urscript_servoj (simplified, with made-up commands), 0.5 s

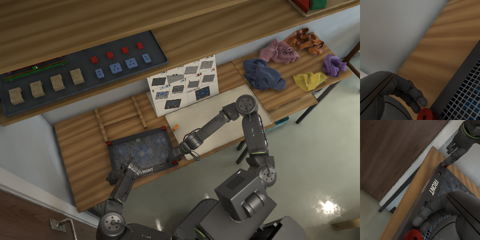R joints 111 39 -128 123 72 -26 28, 428 -51 55, 0 0 -100, 43 90 0, 32, tips 12 17 104, 20 62 105, 5 62 105, -8 34 55, -18 33 50. L joints 107 35 -126 101 64 -78 120, 563 226 54, 0 0 -100, -65 -76 0, 32, tips 12 -17 104, 20 -62 105, 6 -61 105, -9 -34 55, -18 -33 50. Torso joints 603. Base. Camera 126 281 1362, 31 -35 -88, -70 -71 4
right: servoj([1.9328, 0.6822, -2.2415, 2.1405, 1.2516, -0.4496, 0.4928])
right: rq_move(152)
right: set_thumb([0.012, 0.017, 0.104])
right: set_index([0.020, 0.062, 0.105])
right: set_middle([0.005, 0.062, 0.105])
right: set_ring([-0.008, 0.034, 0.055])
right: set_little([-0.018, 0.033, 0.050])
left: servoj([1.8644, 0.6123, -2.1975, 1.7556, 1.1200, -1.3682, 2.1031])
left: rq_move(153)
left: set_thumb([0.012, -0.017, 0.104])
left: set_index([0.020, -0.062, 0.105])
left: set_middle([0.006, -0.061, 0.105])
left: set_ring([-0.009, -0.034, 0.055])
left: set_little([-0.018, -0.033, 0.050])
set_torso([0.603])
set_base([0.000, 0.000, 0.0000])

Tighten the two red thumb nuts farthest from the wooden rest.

right: servoj([1.7327, 0.7079, -2.0206, 2.2664, 0.7890, -0.9219, 1.2604])
right: rq_move(188)
right: set_thumb([0.013, 0.023, 0.104])
right: set_index([0.020, 0.056, 0.105])
right: set_middle([0.006, 0.057, 0.105])
left: servoj([1.8864, 0.8187, -2.2238, 1.8795, 0.9228, -0.9736, 1.5637])
left: rq_move(210)
left: set_thumb([0.013, -0.030, 0.102])
left: set_index([0.019, -0.053, 0.104])
left: set_middle([0.005, -0.052, 0.104])
left: set_ring([-0.009, -0.034, 0.054])
left: set_little([-0.017, -0.033, 0.049])
